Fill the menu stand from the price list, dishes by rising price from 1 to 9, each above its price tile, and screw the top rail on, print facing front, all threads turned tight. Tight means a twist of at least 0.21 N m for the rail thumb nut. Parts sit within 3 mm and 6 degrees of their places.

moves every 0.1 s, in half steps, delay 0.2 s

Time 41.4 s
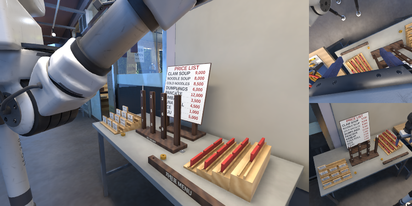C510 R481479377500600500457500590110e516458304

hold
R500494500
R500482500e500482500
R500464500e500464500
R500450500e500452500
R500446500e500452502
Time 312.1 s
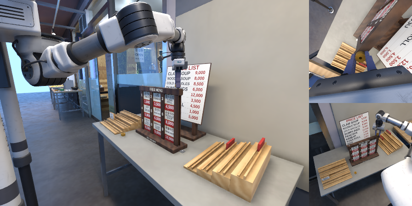C510 R530512432501600500515500599027e491465352

R499500498502628500500
R499500498502628500500
R499500498504626501500e495488497
R499500498504626501500e497496495
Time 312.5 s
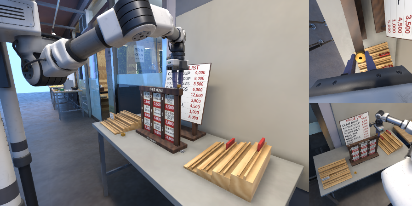C510 R530512432500600499585500552027e490460353

R499500498502626500500e497498495
R499500498502626500500e501504496
R499500498502626500500
R497500497502626500500e501508494
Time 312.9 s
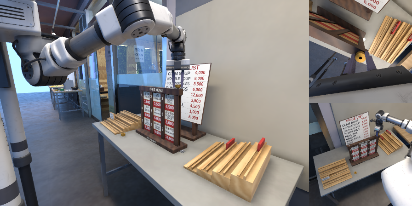C510 R530512432500600500595500468027e489458353

R497500497502628500500e499506494
R497500497502628500500
R497500497502626500500e499502496
R497500497502626500500
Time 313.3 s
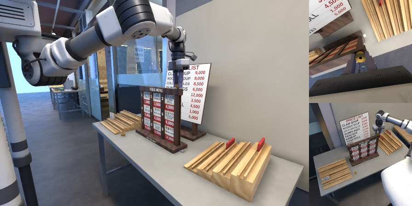C510 R530512432500600499536499407027e489459352

R497500497504626501500e499500496
R496498499504626501500e501508494
R496496499504626501500
R496492499504626501500e499498498
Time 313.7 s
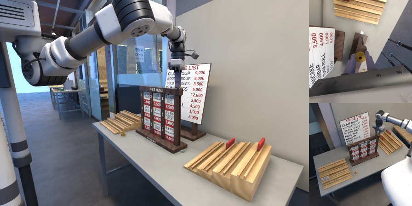C510 R530512432500600499452500412027e489457353

R498488500502618500500e499502496
R498488500502578500500e501506496
R498488500502534500500
hold
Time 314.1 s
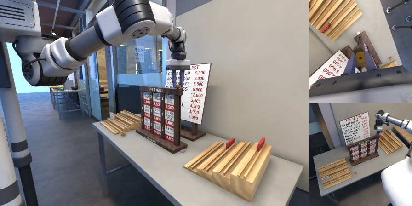C510 R530512432500600499403499476027e489458352

hold
R498488500502498499511
hold
hold
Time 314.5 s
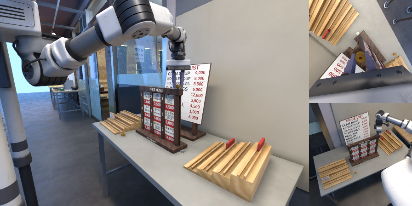C510 R530512432500600499402499483027e489459352

hold
R500500500500492500500
R500504500500454500500
R500502500500410500500
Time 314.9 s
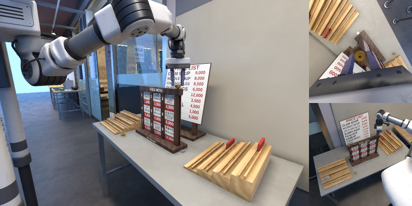C510 R530510432500600500402500482038e489458352

R500502500498384500500
R500502500498378500500
R500502500498378500500
R500502500498378500500
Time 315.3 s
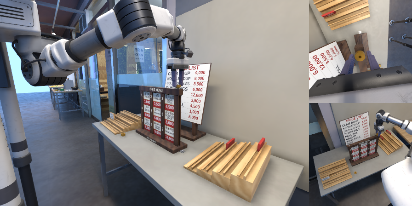C510 R530510432500600500423500436038e490461352

R500502500498378500500
R500502500500378500500
R500502500500378500500
R500502500500378500500
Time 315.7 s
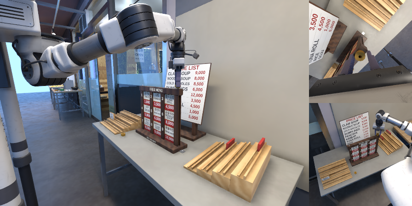C510 R530511432500600500507500400038e491466352

R500500500499378498500e500500500
R500500500499378498500
R500500500498378500500
R500502500500378500500
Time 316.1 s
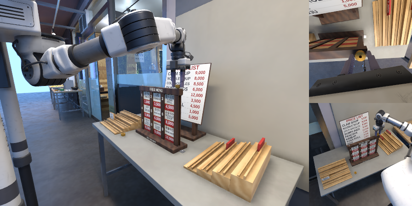C510 R530511432500600500579500439038e492469352

R502502500500378500500e498492500
R500502500498378500500e496484499
R500500500498378500500
R500502500498376500500
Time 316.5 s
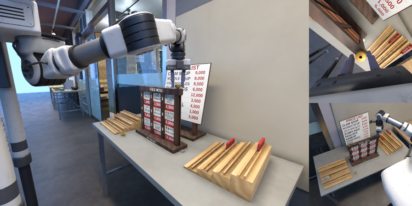C510 R530512432500600500600500508038e492470352

R502502500500376500500e500506498
R500502500500378500500e496486499
R500500500498378500500
R500500500498378500500
